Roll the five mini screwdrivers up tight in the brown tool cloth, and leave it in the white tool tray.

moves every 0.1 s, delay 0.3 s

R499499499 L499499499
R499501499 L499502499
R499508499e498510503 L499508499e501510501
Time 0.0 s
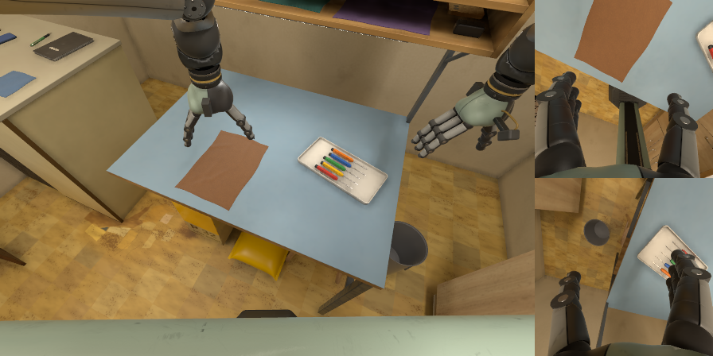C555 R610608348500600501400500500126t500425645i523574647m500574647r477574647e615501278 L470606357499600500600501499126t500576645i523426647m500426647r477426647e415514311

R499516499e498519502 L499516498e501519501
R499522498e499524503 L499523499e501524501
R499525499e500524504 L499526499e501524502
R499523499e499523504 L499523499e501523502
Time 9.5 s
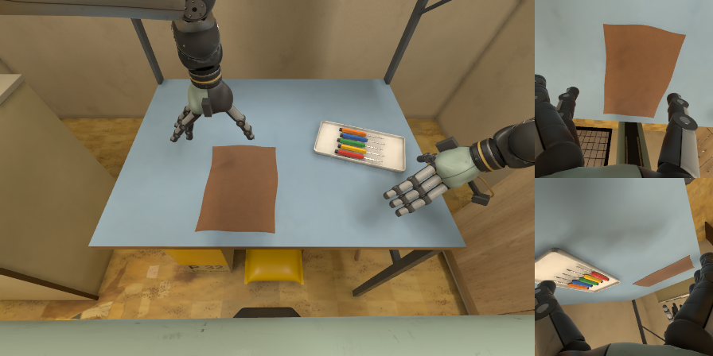C555 R579620331449583522439483422126t500398625i523600630m500600630r477600630e644553246 L470607357499600500600501499126t500576645i523398629m500426647r477398629e415514311

R456488497512476495500e490499533
R461489495512476494500e489494534
R468490494512477492500e488491532
R473493491512477491500e488488530
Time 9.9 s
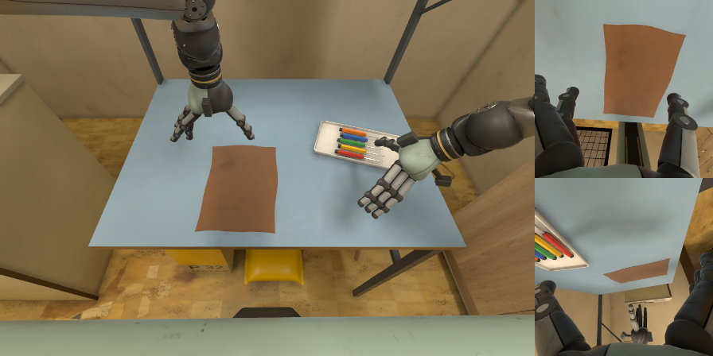C555 R558616333444581517469499405126t500398625i523600630m500600630r477600630e641557259 L470607357499600500600501499126t500576645i523398629m500426647r477398629e415514311

R480496490512477489500e488485527
R486497489512477487500e486481525
R492498489512477485500e486481524
R498499491512477484500e487479521
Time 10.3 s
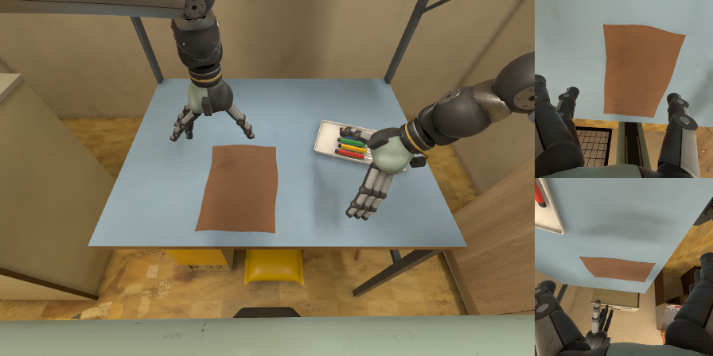C555 R545611331448584514501517401126t500398625i523600630m500600630r477600630e636552273 L470606357499600500600501499126t500576645i523398629m500426647r477398629e415513311

R504501492511478483500e487475518
R508500493510480483500e487475515
R511498494509480483500e486475513
R514497496509481483500e487475510
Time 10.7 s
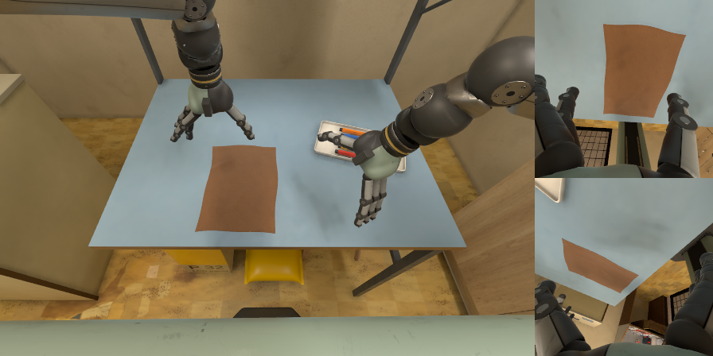C555 R540612327464592514544530415126t500398625i523600630m500600630r477600630e631544282 L470607357499600500600501499126t500576645i523398629m500426647r477398629e416514311

R516496498508483483500e487476509
R517495499507484484500e486477507
R517494500506486484500e488477506
R517493500506487485500e488478504
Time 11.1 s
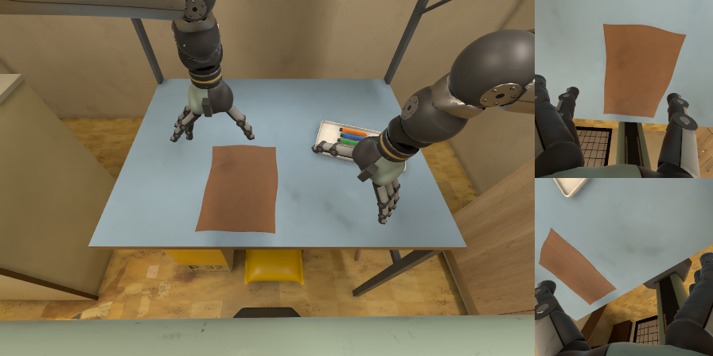C555 R546611325483597519574525438126t500398625i523600630m500600630r477600630e626533287 L470607357499600500600501499126t500576645i523398629m500426647r477398629e416514311

R517492501505488486500e490480502
R516491501505489487500e490482501
R516491501504491488500e490485501
R514492501503492489500e491485500
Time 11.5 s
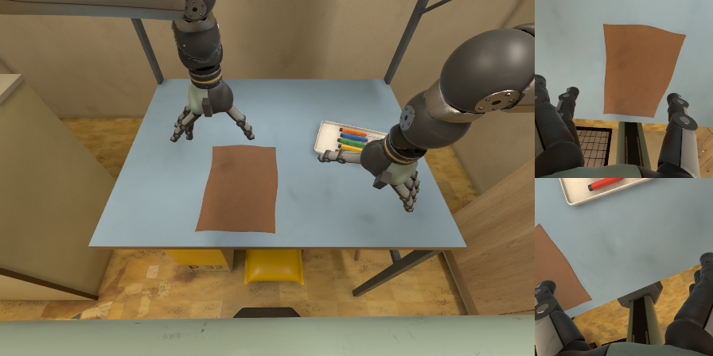C555 R553610325499597526589512456126t500398625i523600630m500600630r477600630e621523289 L470607357499600500600501499126t500576645i523398629m500426647r477398629e416514311

R512493501503493491500e492487499
R511493501503494492500e493489499
R509493500502496493500
R506495500501497495500
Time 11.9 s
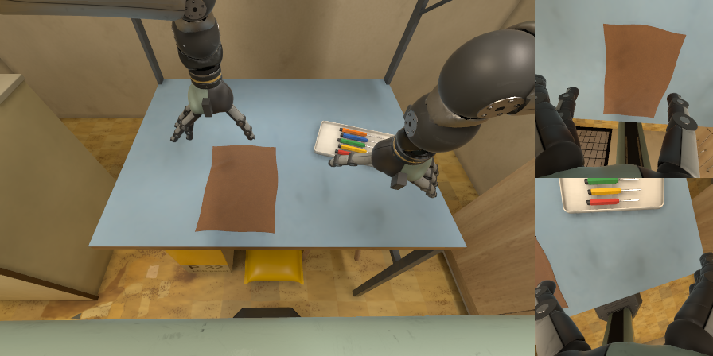C555 R561606326514593534596496472126t500398625i523600630m500600630r477600630e618516288 L470607357499600500600501499126t500576645i523398629m500426647r477398629e416514311

R504496500501498496500
hold
hold
hold
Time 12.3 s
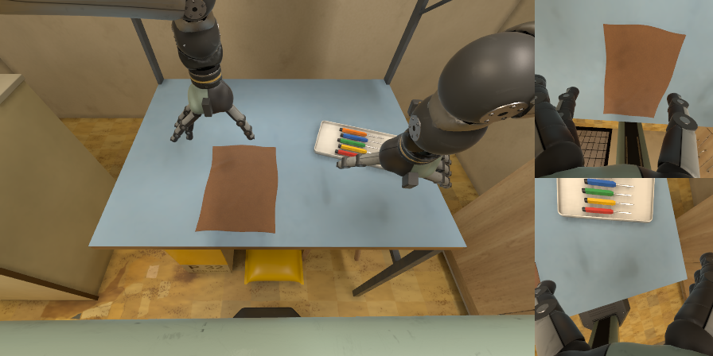C555 R566603327521590538597487479126t500398625i523600630m500600630r477600630e616512288 L470607357499600500600501499126t500576645i523398629m500426647r477398629e416514311

R500499498
R500501501e498497500 L497500497t500498500m500502500
R499508515504499500500e491493504 L486505487t500495500m500505500
R499515531508499500500e485493509 L474511476t500492500m500508500
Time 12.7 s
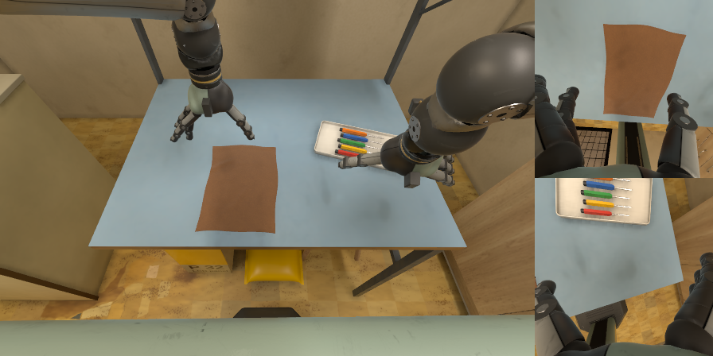C555 R566603327522590538597485480126t500398625i523600630m500600630r477600630e615512288 L470607357499600500600501499126t500576645i523398629m500426647r477398629e416514311

R498518538509500500500e486501514 L468514472500501500500t500490500m500510500
R498519539510500500500 L467515471t500490500m500511500
R500519539510500500500 L469514471500501500500t500491500m500511500
R501520538510500500500e497526518 L470513471t500493500m500511500
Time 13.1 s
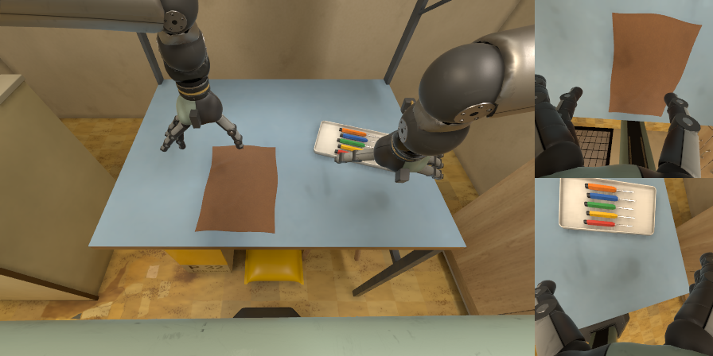C555 R566608336522587545597486479126t500398625i523600630m500600630r477600630e612509290 L463610350499600500600501499119t500570645i523398629m500433647r477398629e408515309

R501520539510500500500 L469513470t500494500m500511500
R499520539510500500500e499532516 L469514470500501500500t500494499m500511500
R499520538511500500500e503536513 L469514471t500493499m500511500
R500519536510500500500e506539509 L471513473t500492499m500511500
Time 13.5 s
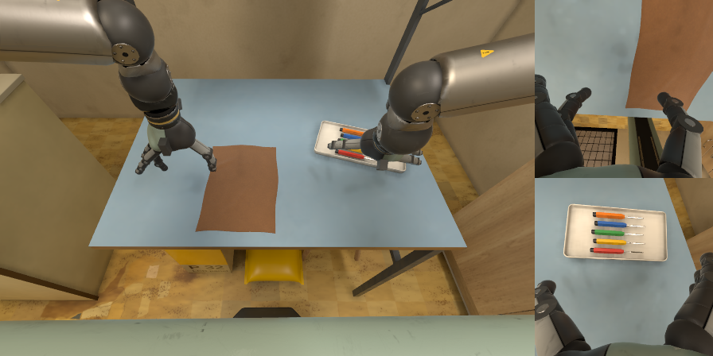C555 R567615352523581554597488478126t500398625i523600630m500600630r477600630e609516297 L451616340499600501600501498099t500560646i523398629m500444647r477398629e393518302

R501511522507500500500e506528504 L483507483t500492500m500512500
R501503507e504511500 L494502494499500500500t500491500m500512500
Lt500491500m500512500
L501499499t500491500m500512500
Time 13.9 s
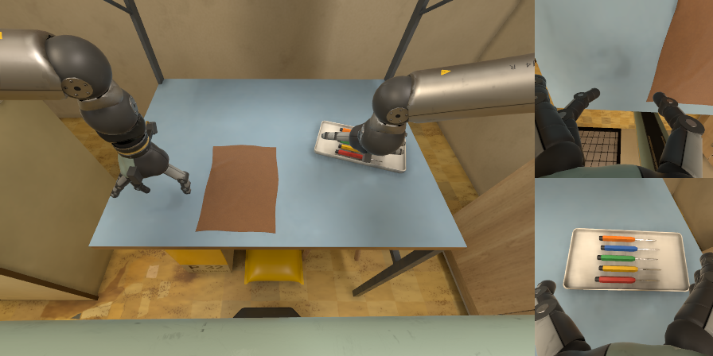C555 R567624370523572566597491476126t500398625i523600630m500600630r477600630e610531303 L437622327500600501600500497077t500552645i523398629m500458647r477398629e379523292

Lt500491500m500511500
Lt500491500m500506500
R499499498 L500499499t500490500m500504500
Lt500489500
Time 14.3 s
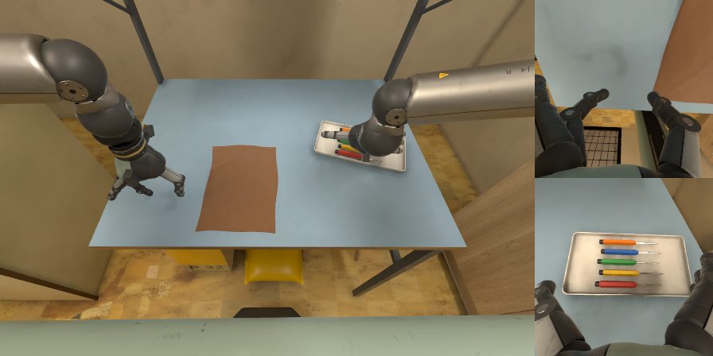C555 R567625371523571567597491476126t500398625i523600630m500600630r477600630e610533303 L436623326500600500600500497054t500543645i523398629m500472647r477398629e378524291

L500498498t500488500
Lt500498500m500505499
L500499499t500490497i500502502m500517494r500502502
Lt500498500i500499500m500500499r500499500
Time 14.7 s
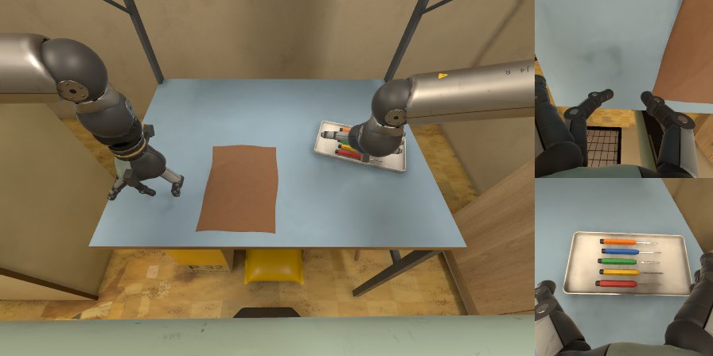C555 R567625371523571567597491476126t500398625i523600630m500600630r477600630e610533303 L436623326500600500600500497040t500535645i523398629m500477647r477398629e378524291

R503503500 Lt500495500m500496501
R508510503500499501500
R510515504
R509514504e511519495
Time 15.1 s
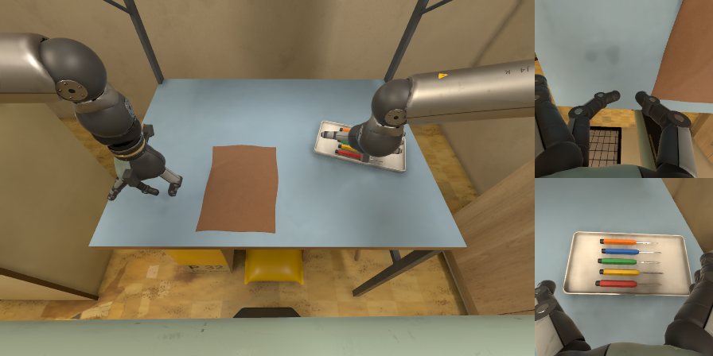C555 R567625371523571567597491476126t500398625i523600630m500600630r477600630e610533303 L436622326500600500600500497023t500526644i523398629m500485644r477398629e378524291

R506513504e508519497 Lt500499500
R504511503e504512498
R501510503
R501510503
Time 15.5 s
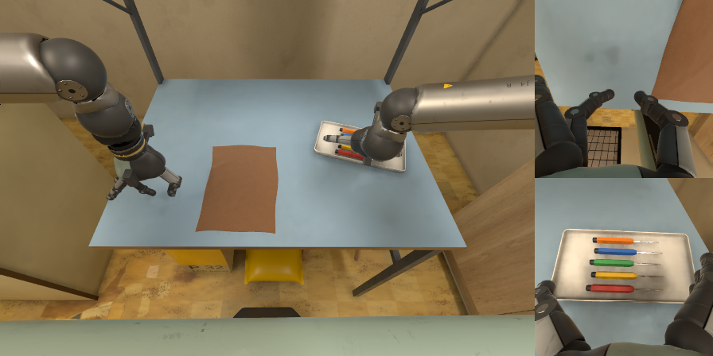C555 R570630373522571567597492477126t500398625i523600630m500600630r477600630e614538301 L436622326500600500600500497028t500524645i523397629m500479647r477397629e378524291

R501508502500499500500
hold
hold
hold
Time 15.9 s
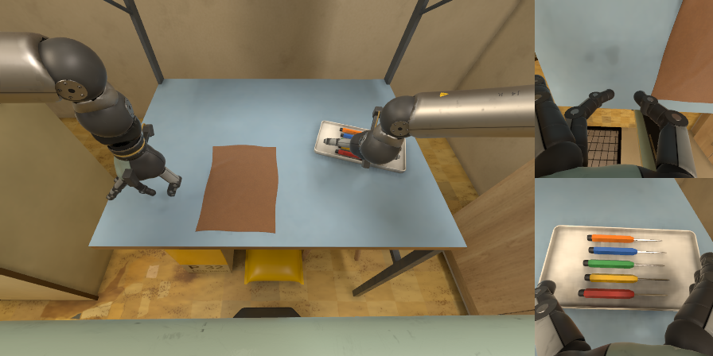C555 R571636375522571567597492477126t500398625i523600630m500600630r477600630e615542301 L436622326500600500600500497028t500524645i523397629m500478647r477397629e378523291

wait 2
R500501500
R500504500
R500505499
R500504499
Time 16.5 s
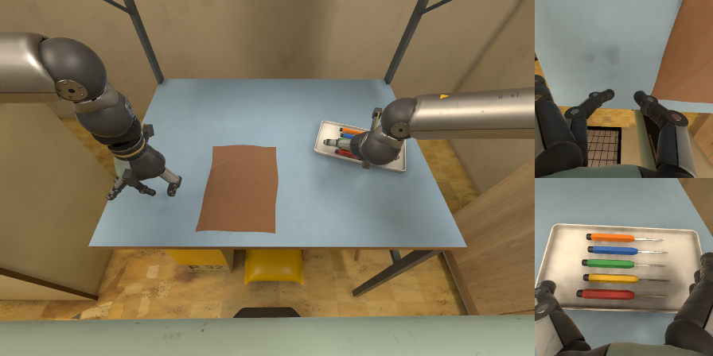C555 R571636375521571567597492477126t500398625i523600630m500600630r477600630e615543301 L436622326500600500600500497028t500524645i523397629m500478647r477397629e378524291

R500504499
R499505499
R499505499
R500504499500501500500
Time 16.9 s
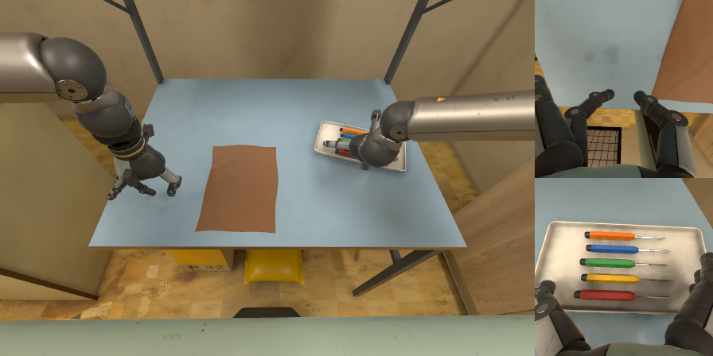C555 R571638375521571567597492477126t500398625i523600630m500600630r477600630e615544301 L436622326500600500600500497028t500524645i523397629m500478647r477397629e378523291

R501504499
R500504499
R500499499r500502499
Rr500502499
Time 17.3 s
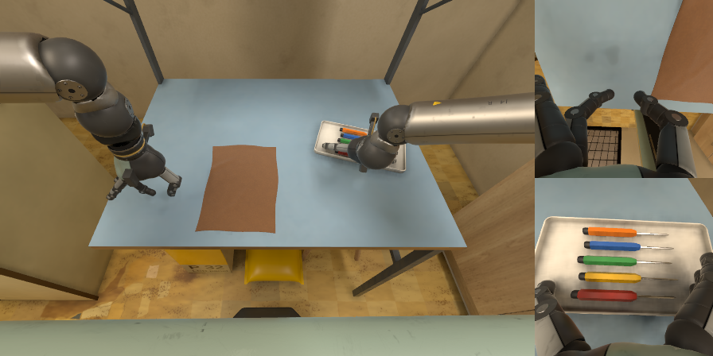C555 R571641375522571567597492477126t500398625i523600630m500600630r477600630e614545302 L436622326500600500600500497028t500524645i523397629m500478647r477397629e378523291

Rt500499500r500502499
hold
Rr500499500
hold
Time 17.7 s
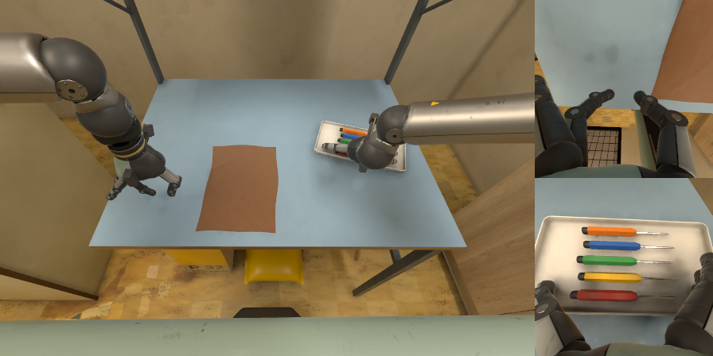C555 R571641375522571567597492477126t500398625i523600630m500600630r477603628e614546302 L436622326500600500600500497028t500524645i523397629m500478647r477397629e378524291

hold
R499499495
R497498491501500500500
R497498489
R497499487r500502498
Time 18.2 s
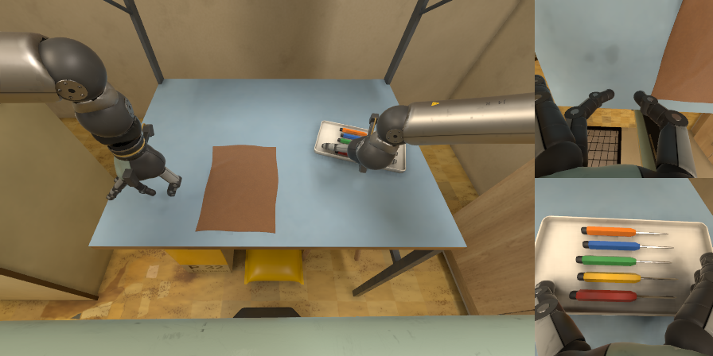C555 R571641375522571567597492477126t500397625i523600630m500600630r477601629e614546302 L436622326500600500600500497028t500524645i523397629m500478647r477397629e378524291

R495499481499500500500
R491499472497500501500
R490500468495500502500r500503498
R490500467494500502500
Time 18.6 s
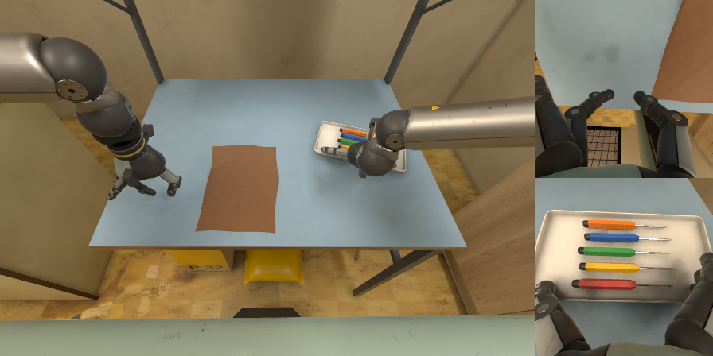C555 R570641370522571567597492477126t500397625i523600630m500600630r477600630e615546302 L436622326500600500600500497028t500524645i523397629m500478647r477397629e378523291

R490500469489500503500r500503498
R491501472484500504500
R492501475482500505500r500499501
R493500475482500506500e504493496
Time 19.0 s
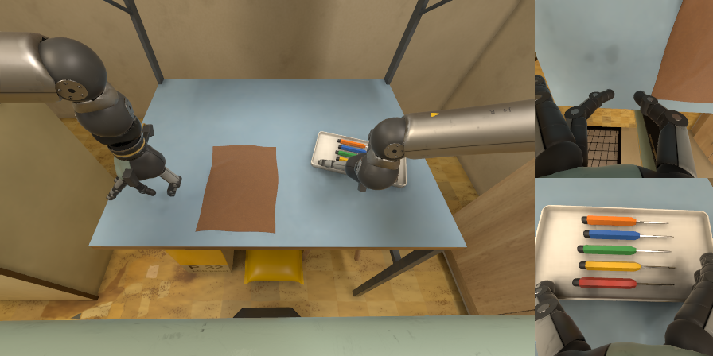C555 R566641358520575563597493477126t500397625i523600630m500600630r477603628e614546302 L436622326500600500600500497028t500524645i523397629m500478647r477397629e378524291

R493500476483500506500e502491497
R494500477485500505500e501494498
R494500481489500503500e500500500
R496500486492500502500e500501500
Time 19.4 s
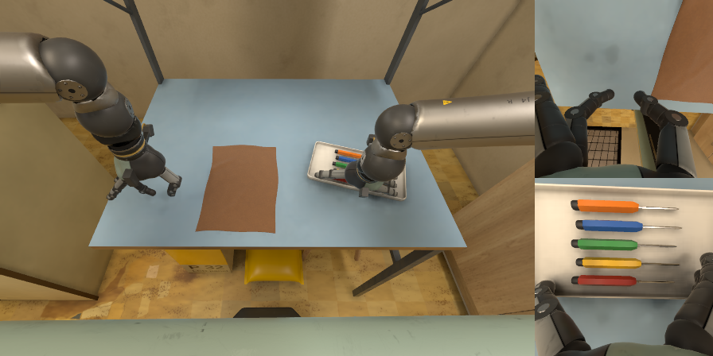C555 R562642345513591539598496479126t500397625i523600630m500600630r477603628e616543301 L436622326500600500600500497028t500524645i523397629m500478647r477397629e378524291

R498495493494500502500
R500487500496500502500
R501480504495500502500
R503477506494500502500
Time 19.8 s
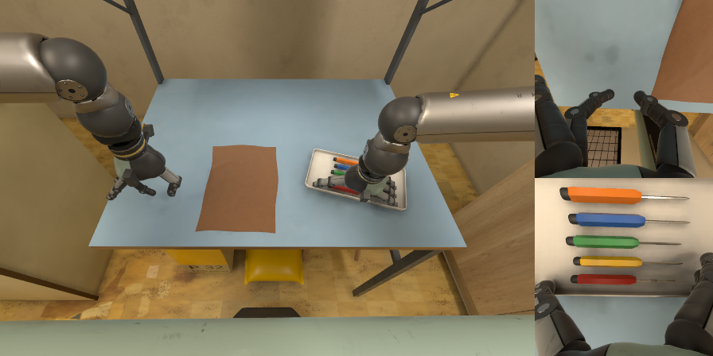C555 R559642338508596525598497480126t500397625i523600630m500600630r477603629e616541300 L436622326500600500600500497028t500524645i523397629m500478647r477397629e378523291

R503472509492500502500e499483498
R503468510490500503500e493476500
R502477507493500502500e494479500
R501490502
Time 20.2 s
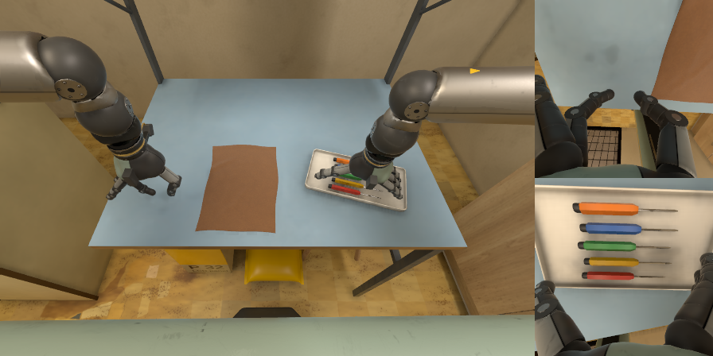C555 R560634340505598517598499480126t500397625i523600630m500600630r477603629e618538298 L436622326500600500600500497028t500524645i523397629m500478647r477397629e378523291

R500498499499500500500
hold
hold
hold
